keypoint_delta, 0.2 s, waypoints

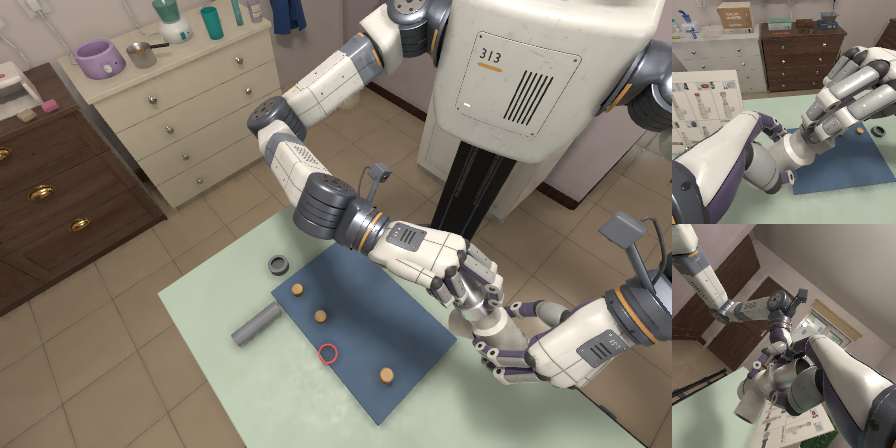R 156 406 159, 59 69 -42, 61 -72 -33, 40, tips 16 19 124, 24 74 125, 6 74 125, -10 43 56, -22 42 51. L 201 454 127, -35 83 43, 60 -16 78, 44, tips 10 -17 124, 24 -76 126, 5 -78 126, -10 -42 56, -22 -41 51. Base. Camera 1529, -3 83 56, 100 4 0

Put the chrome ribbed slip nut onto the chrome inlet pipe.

R501501500518489506482511493t504539486i497479494m499479493r500500500l500500500 L500499501490503487509497511t507460487i497521495m500521493r500500500l501501500 B500500500
